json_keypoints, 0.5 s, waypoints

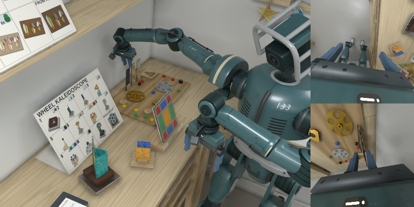R 37 -840 176, -33 -12 -94, 32 -95 1, 24. L 415 -31 341, 0 0 -100, 0 -100 0, 110. Base. Camera 1119 415 1145, -58 -55 -60, -72 69 6
{"right": {"points": [76.9, -826.2, 288.0, 30.4, -819.7, 175.5, 44.2, -861.1, 175.8]}, "left": {"points": [415.1, -31.1, 460.9, 415.1, -96.1, 340.9, 415.2, 33.9, 340.9]}, "base": [0.0, 0.0, 0.000]}

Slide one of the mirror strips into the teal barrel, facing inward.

{"right": {"points": [73.4, -825.6, 265.2, 26.9, -819.1, 152.6, 40.7, -860.5, 153.0]}, "left": {"points": [414.9, -31.6, 461.2, 415.0, -96.6, 341.2, 415.0, 33.4, 341.3]}, "base": [0.0, 0.3, 0.000]}
